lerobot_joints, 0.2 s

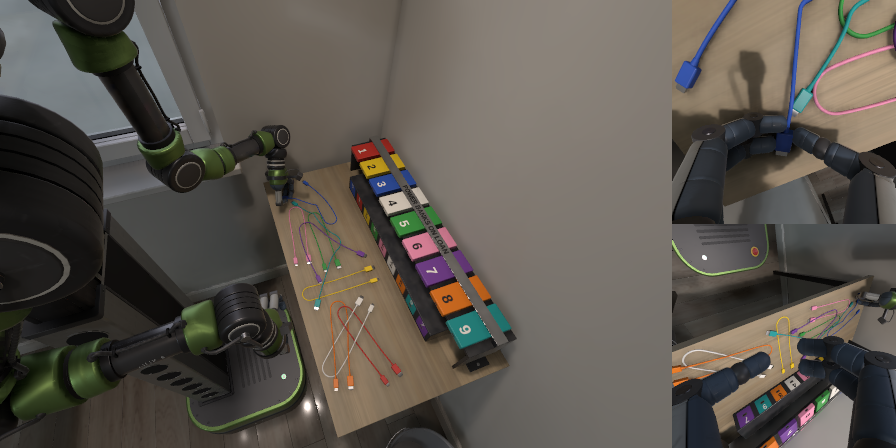R joints -4 -46 136 -9 -79 -77, 231 -156 176, 24 53 -81, 0 84 54, 25, tips 0 -22 130, 12 21 130, -12 21 130. L joints 34 -5 81 25 -109 24, 345 323 7, 14 -8 -99, -50 -87 0, 9, tips 0 16 129, 12 -6 131, -12 -14 130. Torso joints 782. Base. Camera 260 -436 910, 20 54 -82, 95 -33 1
{"right_j1.pos": -3.8, "right_j2.pos": -46.5, "right_j3.pos": 135.8, "right_j4.pos": -8.7, "right_j5.pos": -79.1, "right_j6.pos": -76.9, "right_grip.pos": 20, "right_thumb_x.pos": 0.0, "right_thumb_y.pos": -21.6, "right_thumb_z.pos": 129.6, "right_index_x.pos": 11.5, "right_index_y.pos": 20.7, "right_index_z.pos": 130.5, "right_middle_x.pos": -11.5, "right_middle_y.pos": 20.7, "right_middle_z.pos": 130.5, "left_j1.pos": 33.9, "left_j2.pos": -5.5, "left_j3.pos": 81.4, "left_j4.pos": 24.5, "left_j5.pos": -108.8, "left_j6.pos": 24.0, "left_grip.pos": 7, "left_thumb_x.pos": 0.0, "left_thumb_y.pos": 16.1, "left_thumb_z.pos": 129.4, "left_index_x.pos": 11.5, "left_index_y.pos": -5.6, "left_index_z.pos": 131.1, "left_middle_x.pos": -11.5, "left_middle_y.pos": -14.3, "left_middle_z.pos": 130.2, "t1.pos": 782.0, "forward.pos": 0.0, "left.pos": 0.0, "turn_left.pos": 0.0}

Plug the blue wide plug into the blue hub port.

{"right_j1.pos": -3.8, "right_j2.pos": -46.5, "right_j3.pos": 135.8, "right_j4.pos": -8.7, "right_j5.pos": -79.1, "right_j6.pos": -76.9, "right_grip.pos": 20, "right_thumb_x.pos": 0.0, "right_thumb_y.pos": -21.8, "right_thumb_z.pos": 129.7, "right_index_x.pos": 11.5, "right_index_y.pos": 20.7, "right_index_z.pos": 130.2, "right_middle_x.pos": -11.5, "right_middle_y.pos": 20.7, "right_middle_z.pos": 130.2, "left_j1.pos": 33.8, "left_j2.pos": -6.1, "left_j3.pos": 83.9, "left_j4.pos": 24.8, "left_j5.pos": -110.5, "left_j6.pos": 24.9, "left_grip.pos": 0, "left_thumb_x.pos": 0.0, "left_thumb_y.pos": 12.8, "left_thumb_z.pos": 128.1, "left_index_x.pos": 11.5, "left_index_y.pos": -1.6, "left_index_z.pos": 128.3, "left_middle_x.pos": -11.5, "left_middle_y.pos": -12.1, "left_middle_z.pos": 129.4, "t1.pos": 782.0, "forward.pos": 0.0, "left.pos": 0.0, "turn_left.pos": 0.0}
